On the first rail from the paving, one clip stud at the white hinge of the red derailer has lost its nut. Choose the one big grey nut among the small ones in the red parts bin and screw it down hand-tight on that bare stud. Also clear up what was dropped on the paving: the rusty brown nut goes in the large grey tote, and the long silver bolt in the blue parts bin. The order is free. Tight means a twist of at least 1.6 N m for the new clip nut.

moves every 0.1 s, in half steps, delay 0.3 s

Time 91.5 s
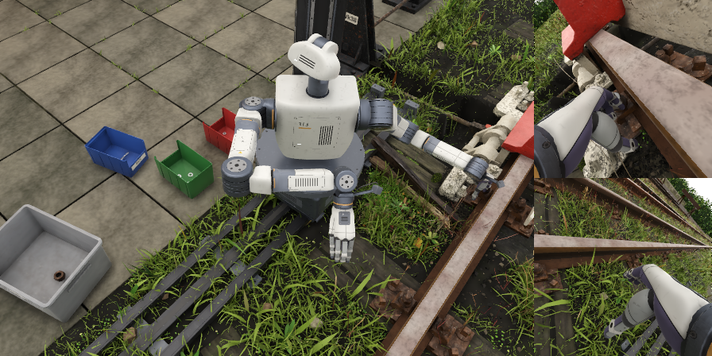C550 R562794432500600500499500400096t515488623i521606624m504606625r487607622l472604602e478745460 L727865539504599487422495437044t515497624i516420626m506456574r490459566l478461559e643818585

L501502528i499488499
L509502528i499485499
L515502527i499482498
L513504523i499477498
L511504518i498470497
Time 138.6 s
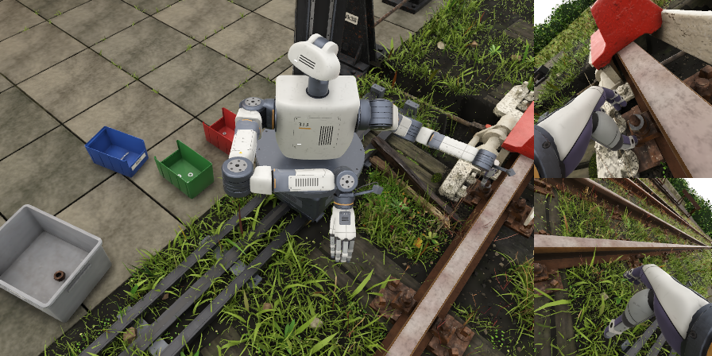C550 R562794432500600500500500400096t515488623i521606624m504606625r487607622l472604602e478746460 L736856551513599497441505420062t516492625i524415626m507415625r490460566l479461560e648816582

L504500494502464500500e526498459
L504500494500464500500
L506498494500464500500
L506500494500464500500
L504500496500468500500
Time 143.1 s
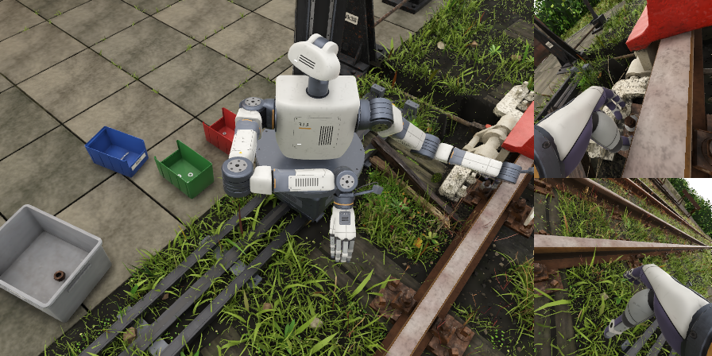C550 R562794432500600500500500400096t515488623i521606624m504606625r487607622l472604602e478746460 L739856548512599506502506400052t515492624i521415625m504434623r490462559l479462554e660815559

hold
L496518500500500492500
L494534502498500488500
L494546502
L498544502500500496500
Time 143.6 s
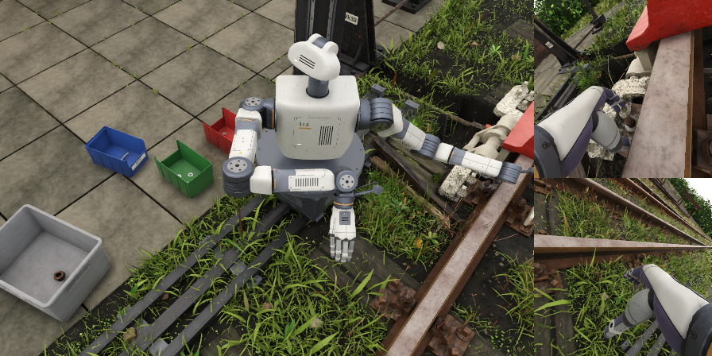C550 R562794432500600500500500400096t515488623i521606624m504606625r487607622l472604602e478746460 L739857548514599506502506400059t515492624i521415625m504420625r490462559l479462554e659816559

L500538500e498504496
L500526500
L502510500
hold
hold
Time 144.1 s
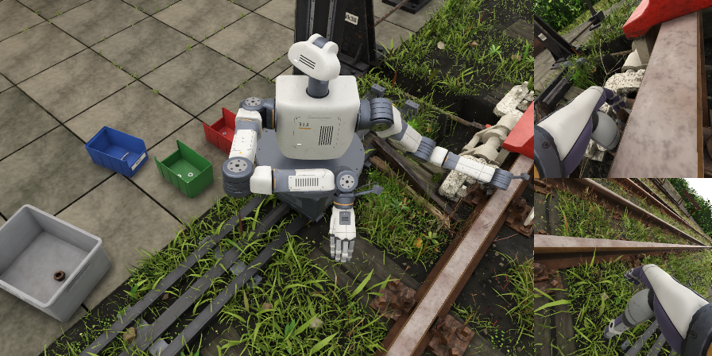C550 R562794432500600500500500400096t515488623i521606624m504606625r487607622l472604602e478746460 L738867549518598506502505400059t515492624i521415625m504420625r490462559l479462554e656819559

hold
Lt500481501i500513501m500505501
Lt500477500i501512501
Li501512501m500504500
Li500511500
Lt501487499i499513499
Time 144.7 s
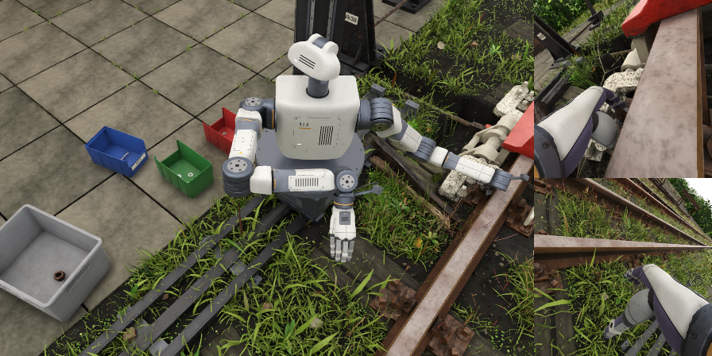C550 R562794432500600500500500400096t515488623i521606624m504606625r487607622l472604602e478746460 L738867549518598505502505400039t514478625i521424626m504423626r490462559l479462554e656819559

Lt502482497i499515498
Lt504476494
Lt504475493
Lt504475493
Lt505475493
hold
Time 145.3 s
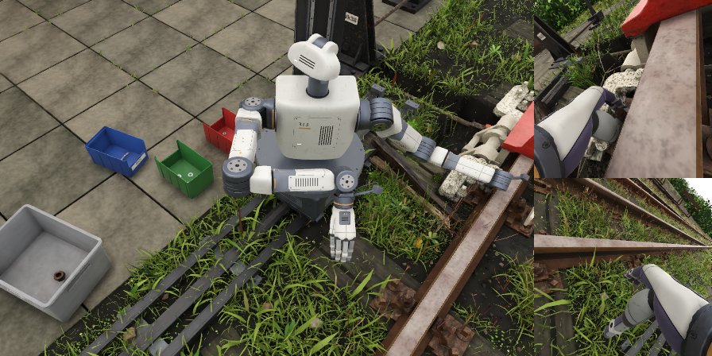C550 R562794432500600500500500400096t515488623i521606624m504606625r487607622l472604602e478746460 L738867548518598505502505400032t514473626i522427627m504425625r490462559l479462554e656819559

hold
L496502504500514502500
L494502504500530502500
L494502506500538502500
L494502508502540502500
L494502508502540502500
L494502508500540502500
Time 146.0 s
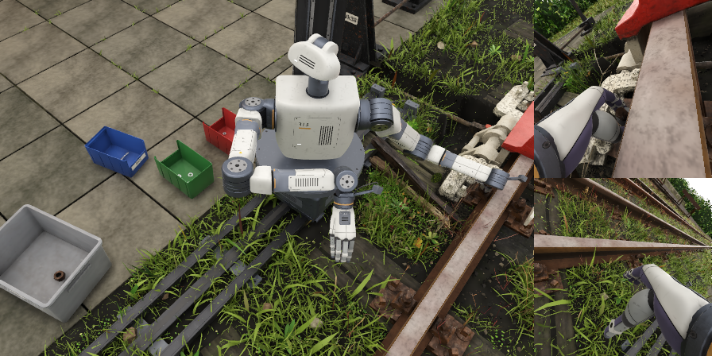C550 R562794432500600500500500400096t515488623i521606624m504606625r487607622l472604602e478746460 L737867549518598502485505401032t519472626i521426628m504425625r490462559l479462554e653820565

L496502510500540504500e482490551
L498502510502540504500e484486551
L498502510502540502500e482486551
L496502512500540500500
L498502512500540500500
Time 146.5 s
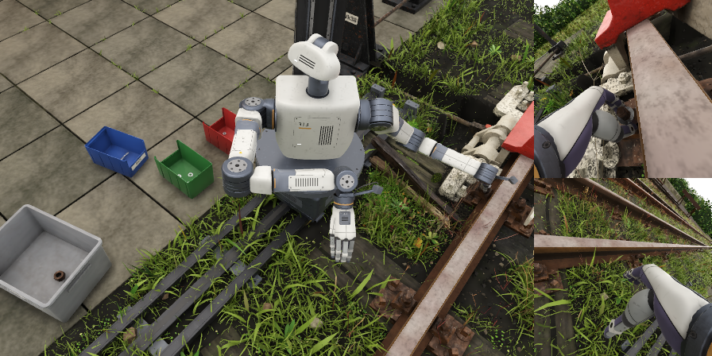C550 R562794432500600500500500400096t515488623i521606624m504606625r487607622l472604602e478746460 L737867550516599498452505412032t525472626i520426627m504425625r490462559l479462554e648819577

L498502512500540500500
L501502514502542500500
L501502514502540500500t480494497
L500502512500526502500t476492495
L498500508
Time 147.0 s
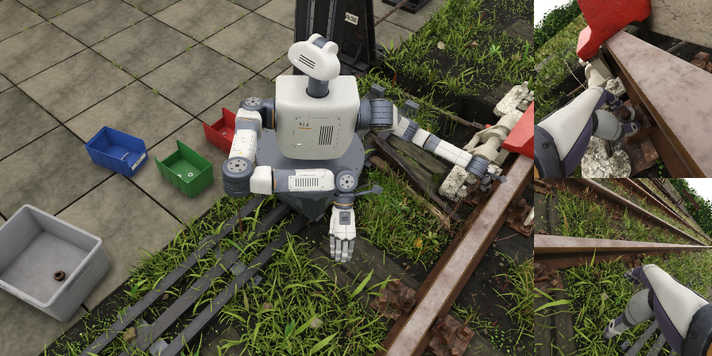C550 R562794432500600500500500400096t515488623i521606624m504606625r487607622l472604602e478746460 L736868551514599493426506433032t533472625i519426627m504425625r490462559l479462554e644815587

Lt487484492
L500500496t496484494
Lt498488496
Lt505524506i500487500m500498500
Lt508531507i499487500
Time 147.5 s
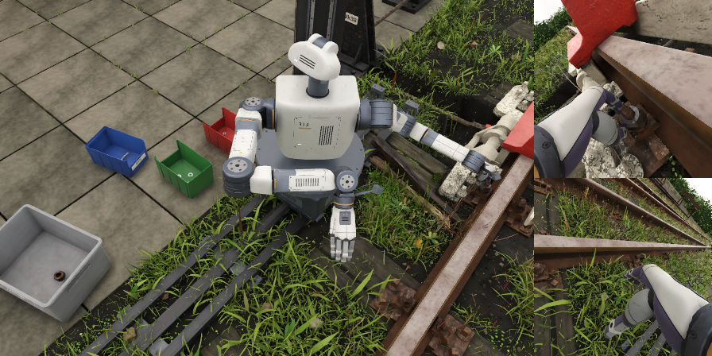C550 R562794432500600500500500400096t515488623i521606624m504606625r487607622l472604602e478746460 L736868553512599492419505442016t506460618i521433627m504425625r490462559l479462554e642814591

Lt508529505i499486500m500498500
Lt507518501i500492499
Lt503507500i501498499
Lt501502500i501502499
Lt499498500
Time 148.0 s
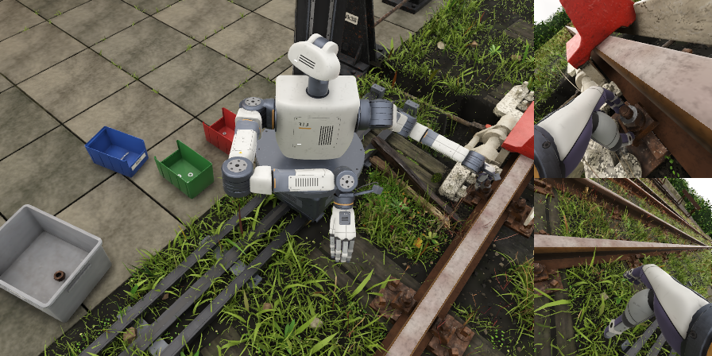C550 R562794432500600500500500400096t515488623i521606624m504606625r487607622l472604602e478746460 L736868552512599491419505442053t515488624i520418627m504422625r490462559l479462554e642814591

hold
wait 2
L500498498500484500500
L502496494500470500500e515512471
L502496490500462500500
L502498492502462500500
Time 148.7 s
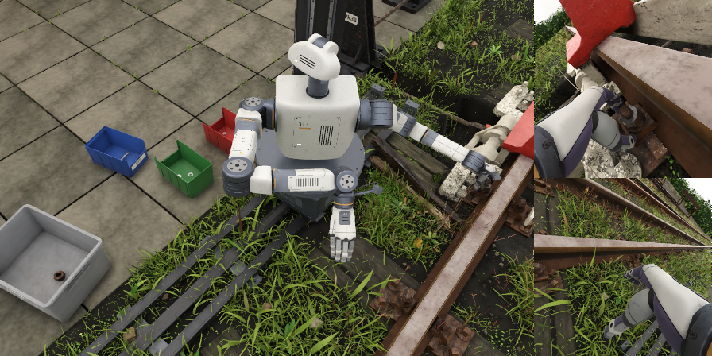C550 R562794432500600500500500400096t515488623i521606624m504606625r487607622l472604602e478746460 L736868552513599492421505439053t515489624i521419626m504422625r490462559l479462554e642814590

L500500492500460500500
L502500494500460498500
L502500494500462498500
L502500494500462498500e522504457
L502498494500462500500
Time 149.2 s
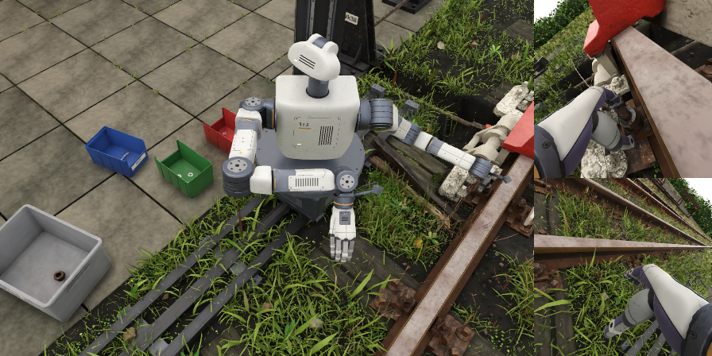C550 R562794432500600500500500400096t515488623i521606624m504606625r487607622l472604602e478746460 L737867550515599496446505416053t515489624i521419626m504422625r490462559l479462554e647818579

L504500496500462498500
L504500496500462498500
L502502498500460498500
L504502496500462498500
L502502496500464498500
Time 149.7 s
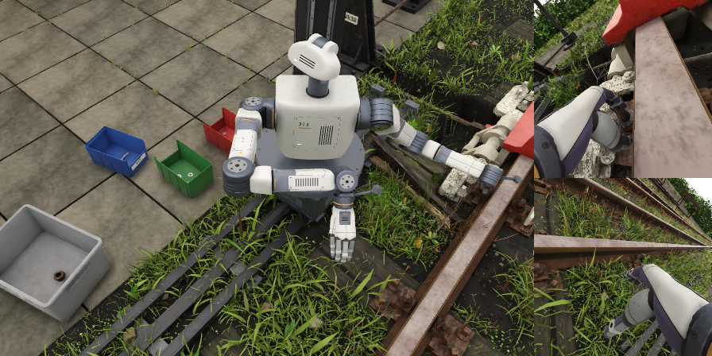C550 R562794432500600500500500400096t515488623i521606624m504606625r487607622l472604602e478746460 L737867549517598502478506403053t515489624i521419626m504422625r490462559l479462554e652820567

L502500496500476500500
hold
L500500500500500500500
L500500500
hold
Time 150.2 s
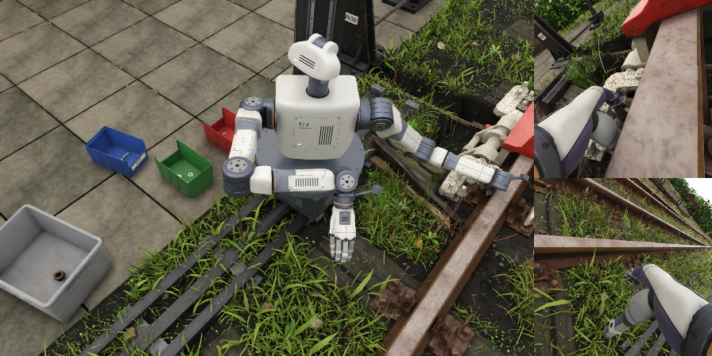C550 R562794432500600500500500400096t515488623i521606624m504606625r487607622l472604602e478746460 L738867549517598506503505400053t515489624i521419626m504422625r490462559l479462554e656819558

Lt500483500i500513500
Lt499474500i502512500
Lt501470497i501518496
Lt503469493i501518495
Lt505463487
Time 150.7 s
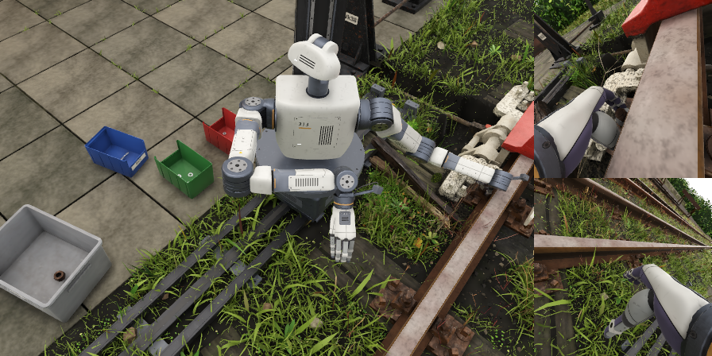C550 R562794432500600500500500400096t515488623i521606624m504606625r487607622l472604602e478746460 L738867549518598506502505400036t515476625i521427626m504422625r490462559l479462554e656819559

Lt504463487
Lt503463486
Lt502462485
hold
hold
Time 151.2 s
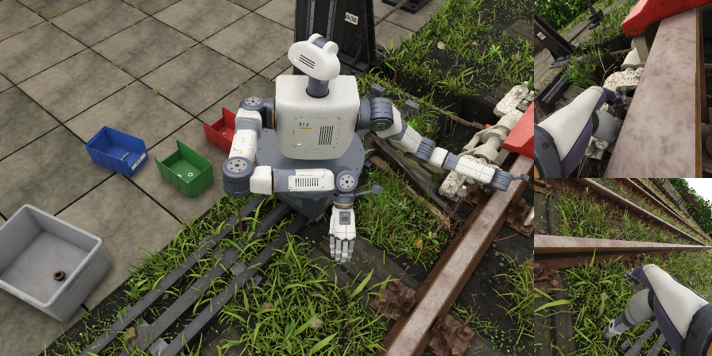C550 R562794432500600500500500400096t515488623i521606624m504606625r487607622l472604602e478746460 L738867548518598505502505400031t514470626i525425626m504422625r490462559l479462554e656819558

hold
L500502508502514500500
L500502510502528502500
L498502510502536502500
L498502510502538502500e482500553
L496502512502540502500
L496502512504540502500
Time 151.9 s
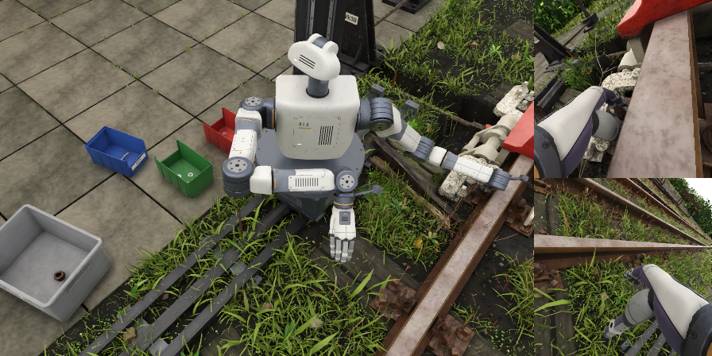C550 R562794432500600500500500400096t515488623i521606624m504606625r487607622l472604602e478746460 L738867548518598503490504401031t514469626i524425626m504422625r490462559l479462554e654820563

L496502512504538502500
L498502512504538502500
L496502512502538502500
L497502514502540502500
L497502514502540502500
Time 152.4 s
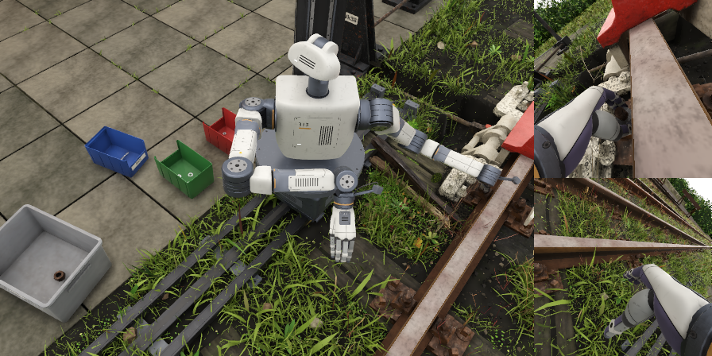C550 R562794432500600500500500400096t515488623i521606624m504606625r487607622l472604602e478746460 L737867549517599498459505409032t522470626i523424626m504422625r490462559l479462554e649819574

L495502520504538502500e480480553
L493502524504536502500
L493502528504536500500
L493502530502534500500
L493502530502532502500
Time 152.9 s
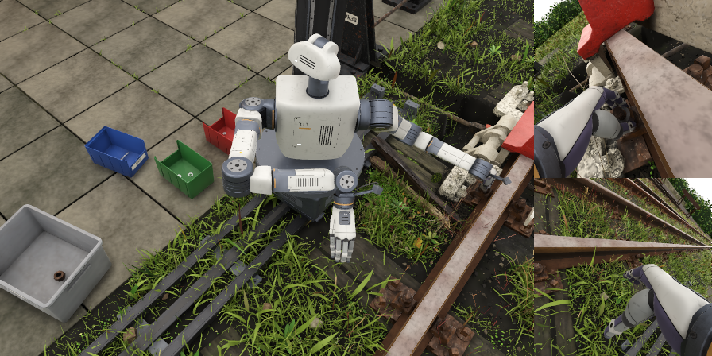C550 R562794432500600500500500400096t515488623i521606624m504606625r487607622l472604602e478746460 L738867548514599493430505428027t525466626i525426626m504422625r490462559l479462554e645816585

L493500528504520502500
L495500526
hold
hold
Lt508509498i501492500
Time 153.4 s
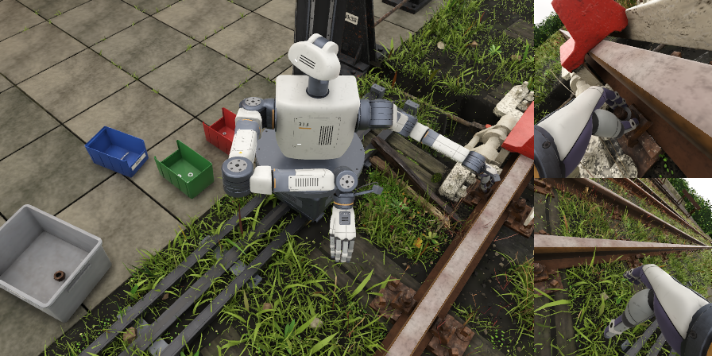C550 R562794432500600500500500400096t515488623i521606624m504606625r487607622l472604602e478746460 L737868549513599489415505448026t531465625i525425626m504422625r490462559l479462554e643813591

Lt517517494i501487499
L495500522t517516493i501485499
L498500506500502500500t516515492i500494500
Lt511505496i498504500
L500500500t500496502i497507500
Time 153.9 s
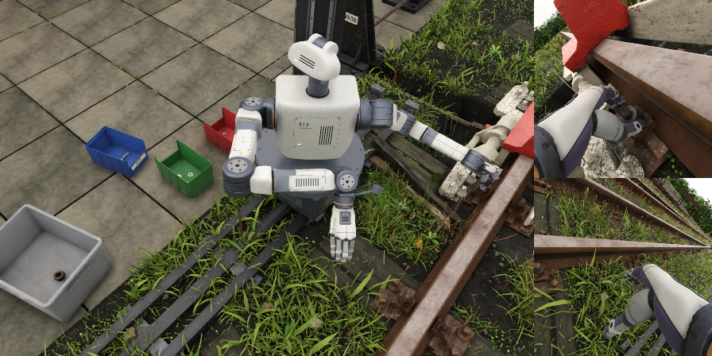C550 R562794432500600500500500400096t515488623i521606624m504606625r487607622l472604602e479746460 L737868553512599491415506447046t547479620i526414625m504422625r490462559l479462554e642812593

Lt493491505i496505500
Lt492492504
Lt495496502i498501500
hold
hold
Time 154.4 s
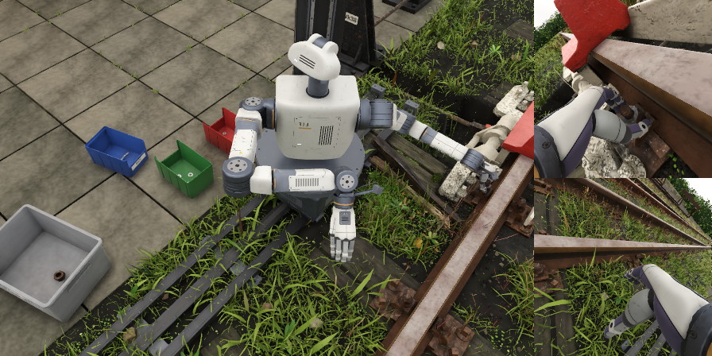C550 R562794432500600500500500400096t515488623i521606624m504606625r487607622l472604602e478746460 L737868553512599491415506448042t549478621i522419625m504422625r490462559l479462554e642812593

hold
L500500502502506500500
L502500502506512502500
L502500504512518502500
L504500504514524501500
L502500506516528501500e511470520
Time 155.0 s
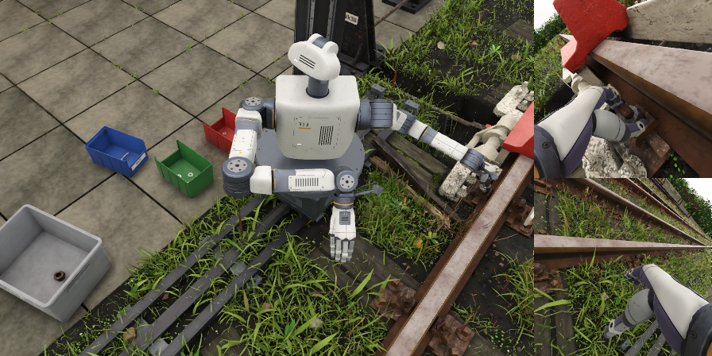C550 R562794432500600500500500400096t515488623i521606624m504606625r487607622l472604602e478746460 L737868553511599492413506452041t547477621i521419625m504422625r490462559l479462554e642811594

L502500506516528501500
L502500506514526501500t498498500e502486512
L502500506512524502500t501498500e492504504
L502500506510518502500t504498499e490510500
L502498504508514500500t507498498
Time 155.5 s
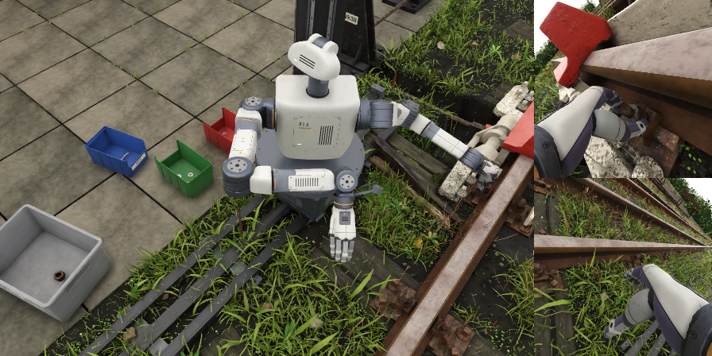C550 R562794432500600500500500400096t515488623i521606624m504606625r487607622l472604602e478746460 L737868555510599503404510474041t548477621i521419625m504422625r490462559l479462554e644806597

L502500502506508500500t508498497e496502500
L500500500502504500500t507498497
Lt503499499
Lt494500502
Lt488500504
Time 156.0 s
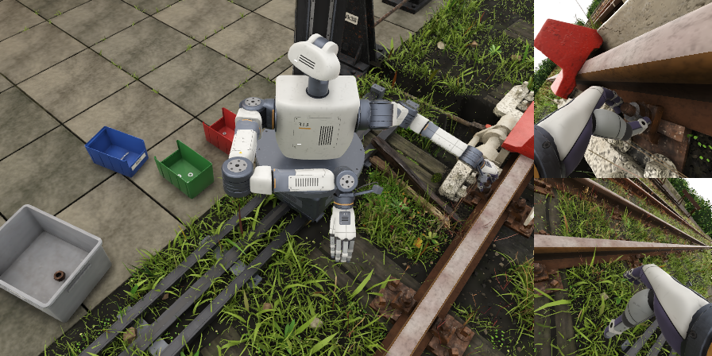C550 R562794432500600500500500400096t515488623i521606624m504606625r487607622l472604602e478746460 L738868556510599508402511486039t557475618i521419625m504422625r490462559l479462554e643807597

Lt504487498i500512500m500512500
Lt510486496i501510501
Lt504477496i500510501m500510500
Lt495473495i500510500m500504500
L502500502t493476493
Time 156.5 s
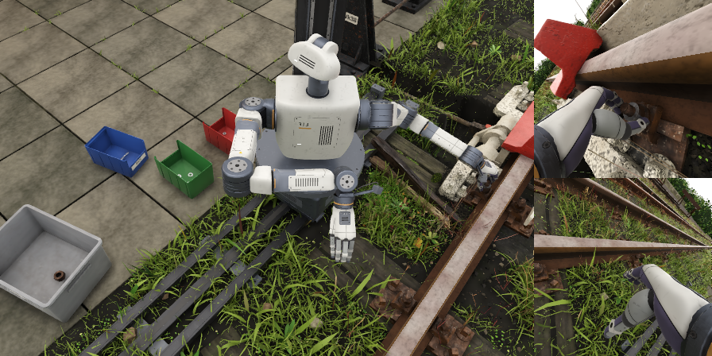C550 R562794432500600500500500400096t515488623i521606624m504606625r487607622l472604602e478746460 L737868555510599508402511486026t558471619i521428626m504431625r490462559l479462554e642807598

Lt496486495i500514497
Lt499499498i500515497
Lt502507498
Lt503512498
Lt505515498i500507498
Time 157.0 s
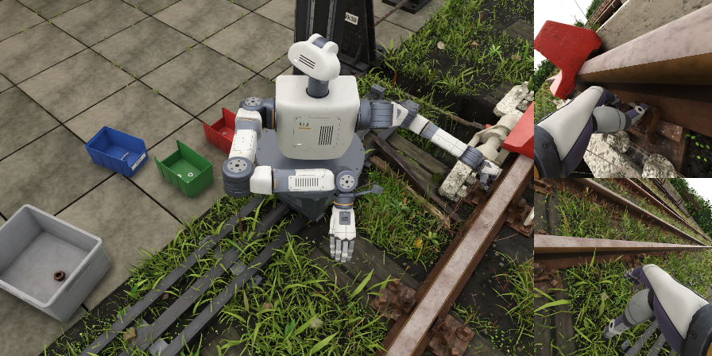C550 R562794432500600500500500400096t515488623i521606624m504606625r487607622l472604602e478746460 L738868555510599508402511486006t563456613i521435626m504435625r490462559l479462554e643807597

Lt498510504
Lt494501506
Lt493495506
Lt497496502i500504498m500505500
Lt494478497i500502498
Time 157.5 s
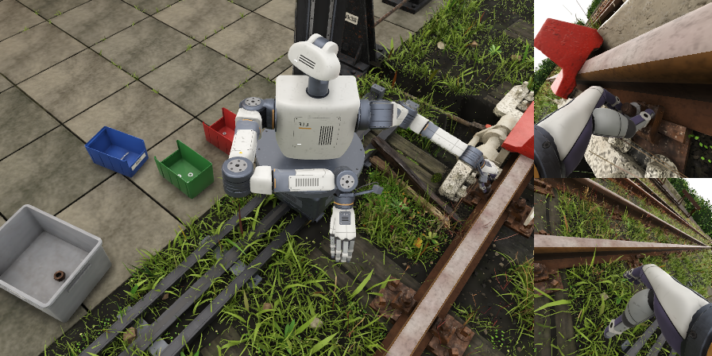C550 R562794432500600500500500400096t515488623i521606624m504606625r487607622l472604602e478746460 L738868556510599509402511485017t564471615i521442625m504435625r490462559l479462554e643807597

Lt491471494i500499499
Lt493472493i500498499m500502500
Lt494478493i501498499
Lt495483495i502499500
Lt495486496i503501501
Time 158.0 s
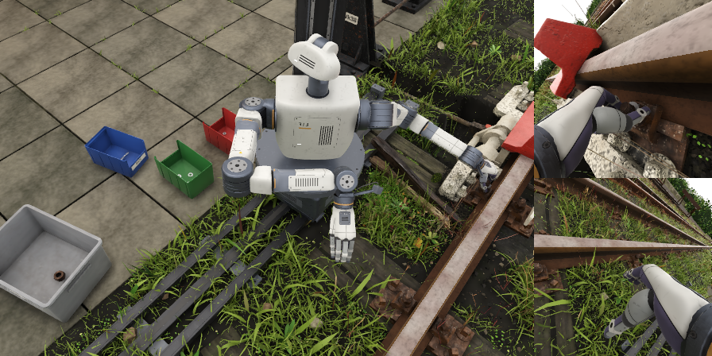C550 R562794432500600500500500400096t515488623i521606624m504606625r487607622l472604602e478746460 L737868556510599508402511486001t564456613i520439624m504440625r490462559l479462554e642807597

hold
hold
hold
L504498500502508500500
L508498500506516500500e500500500
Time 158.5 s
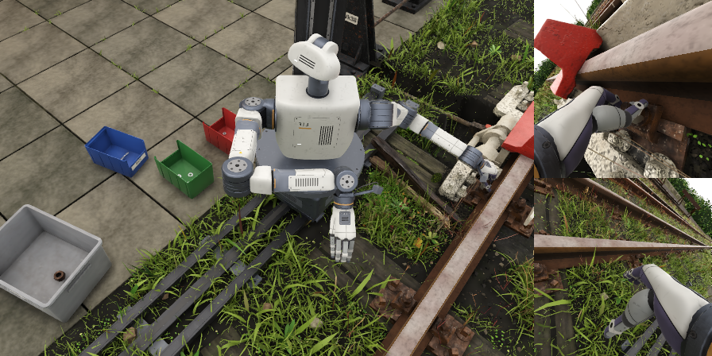C550 R562794432500600500500500400096t515488623i521606624m504606625r487607622l472604602e478746460 L737868556510599509402511486000t568449610i522438625m504440625r490462559l479462554e642807598

L508498500506520500500e496506498
L508500500506520500500e498502500
L506500500
hold
hold
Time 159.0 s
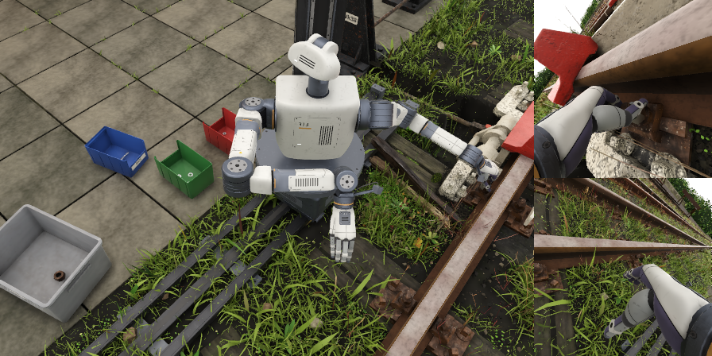C550 R562794432500600500500500400096t515488623i521606624m504606625r487607622l472604602e478746460 L738868556511599512401511499000t568447609i522439625m504440625r490462559l479462554e642807598

Lt491505507i498500500
Lt491507507i497500500
L502500500500500502500t492508507i497500500
Lt494506505
Lt495502503i502500500
Lt496497501i504501499
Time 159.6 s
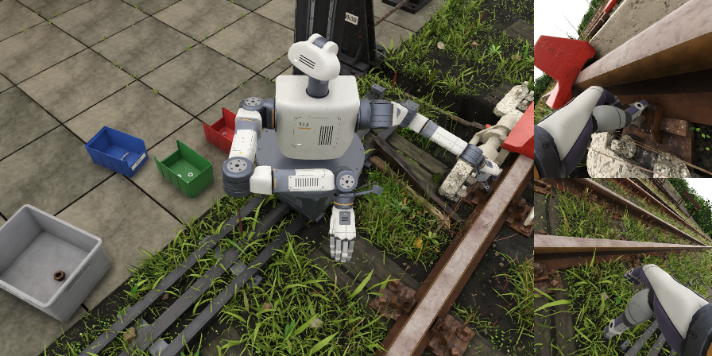C550 R562794432500600500500500400096t515488623i521606624m504606625r487607622l472604602e478746460 L739867555511599512401511501000t565452612i519440625m504440625r490462559l479462554e642806598

hold
Lt497494499i501501500
Lt495491498i500502500
Lt494488498
Lt493486497i500504500
Lt494486496i500505500
Lt495489497i500505499
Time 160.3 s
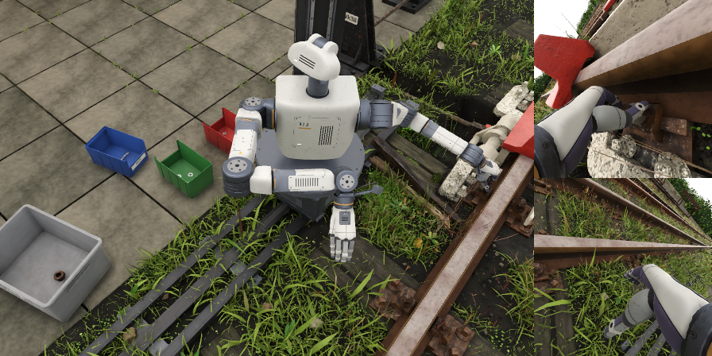C550 R562794432500600500500500400096t515488623i521606624m504606625r487607622l472604602e478746460 L739867556511599512401511501000t567451611i521439625m504440625r490462559l479462554e642806598

L500504500502500498500
L500504498508498494500
L500504496508498494500
hold
hold
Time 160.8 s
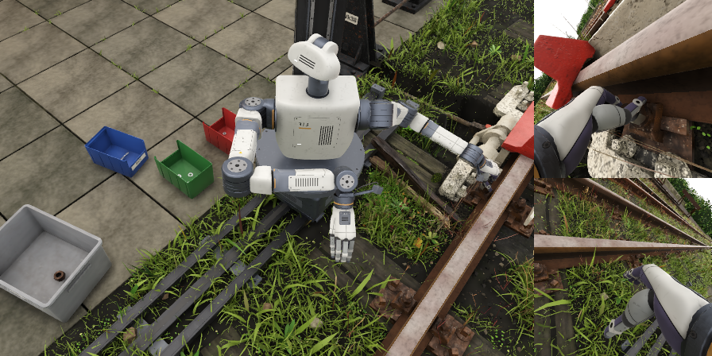C550 R562794432500600500500500400096t515488623i521606624m504606625r487607622l472604602e478746460 L739867556512598513401512502000t567441606i521441625m504440625r490462559l479462554e642807598

Lt497510507i501501501
Lt493525511
Lt494524510i501502501
Lt495525509i501504500
L492512504t500534509i500507498
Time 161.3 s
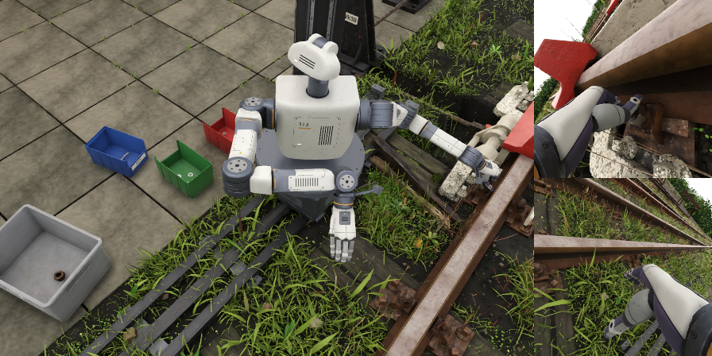C550 R562794432500600500500500400096t515488623i521606624m504606625r487607622l472604602e478746460 L740867556515598516401515501000t564439606i521440626m504440625r490462559l479462554e642808597

Lt502535509
Lt501528510
L494506502502502500500
Lt496479499
Lt494478499
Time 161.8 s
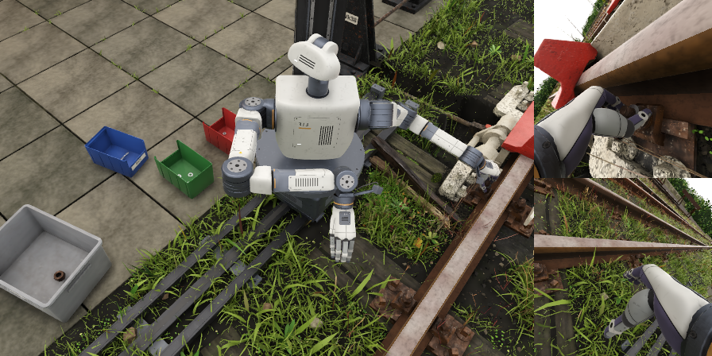C550 R562794432500600500500500400096t515488623i521606624m504606625r487607622l472604602e478746460 L739868556514598516401514500019t563475615i522440627m504440625r490462559l479462554e642808597

Lt492482500
Lt490493503i500507498
Lt490495503
L500500498496498498500t491495503i500507498
L500500500490494496500t491495503
L498500500486490495500i500506499
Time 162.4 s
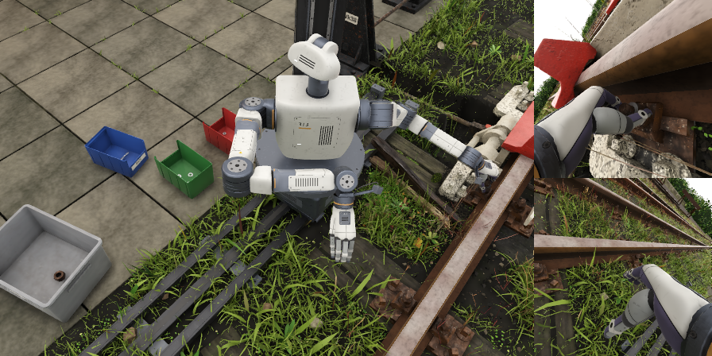C550 R562794432500600500500500400096t515488623i521606624m504606625r487607622l472604602e478746460 L739868556514598516401514501012t564467616i522439627m504440625r490462559l479462554e642808597

L498500500484488495500t491494502i500505499
L498498502486490495500
hold
hold
Lt491504503i500500501
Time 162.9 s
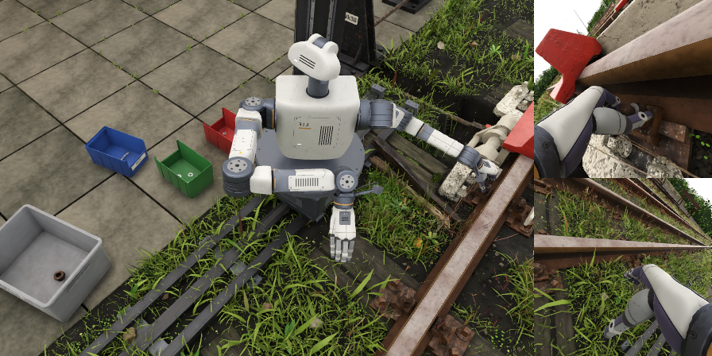C550 R562794432500600500500500400096t515488623i521606624m504606625r487607622l472604602e478746460 L739868556517598506402517491016t561470618i521438627m504440625r490462559l479462554e638812597

Lt484507505i500499500
Lt484507505i500501500
Lt488502503
Lt494495500
Lt496489499i500502499
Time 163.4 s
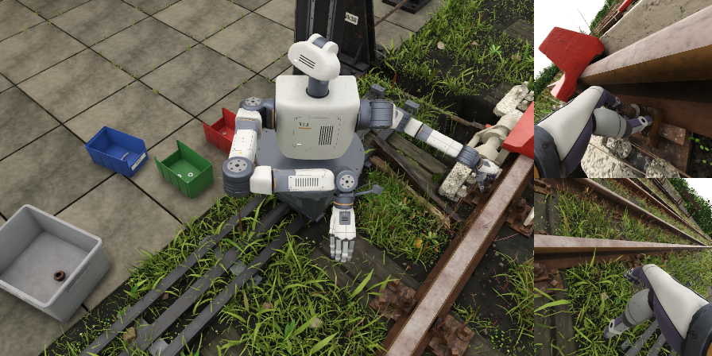C550 R562794432500600500500500400096t515488623i521606624m504606625r487607622l472604602e478746460 L739867556518598505402518490026t550479622i521436628m504440625r490462559l479462554e637812597

Lt497484499
Lt496484500
Lt495485500
hold
Lt494487499
hold
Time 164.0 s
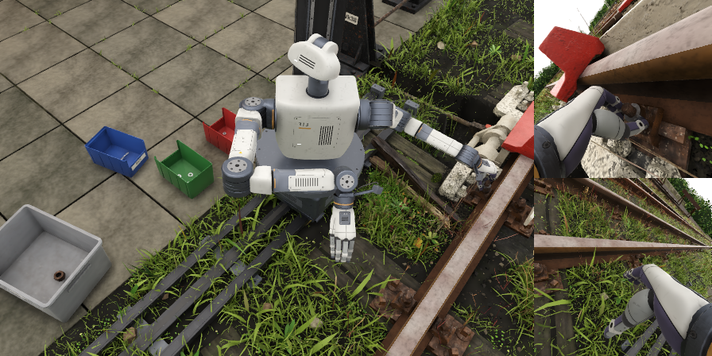C550 R562794432500600500500500400096t515488623i521606624m504606625r487607622l472604602e478746460 L738867556517598505402518491023t548477623i521435627m504440625r490462559l479462554e637812597

hold
Lt518489491i500501500
Lt521490490i501500500
Lt520491490i500499500
Lt516495491i500499500
L500500498500500500500t513502493
Lt501502500
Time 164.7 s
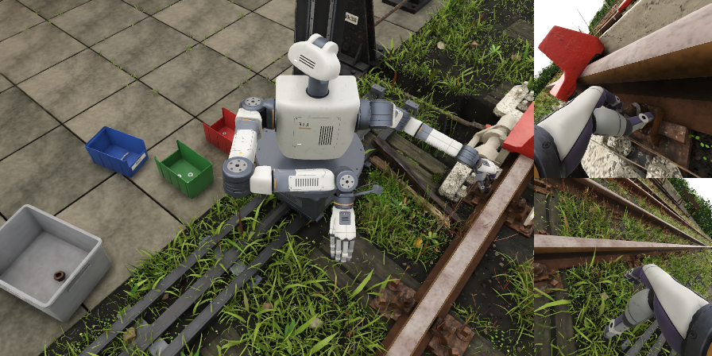C550 R562794432500600500500500400096t515488623i521606624m504606625r487607622l472604602e478746460 L739868556517598505402518491015t567468614i522435627m504440625r490462559l479462554e637812597

Lt493501504
Li500501500
Lt495500502
hold
hold
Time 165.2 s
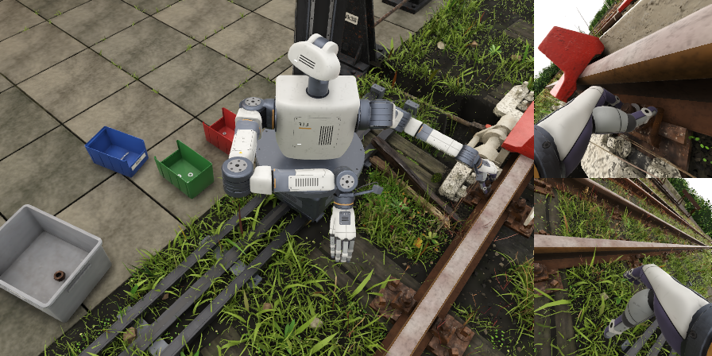C550 R562794432500600500500500400096t515488623i521606624m504606625r487607622l472604602e478746460 L739868556517598505402518491016t571469613i521435628m504440625r490462559l479462554e637812597

hold
L502502504496504502500
L506502508492508504500
L508502508490508504500
L510502504490508502500t499499501
Lt498498501
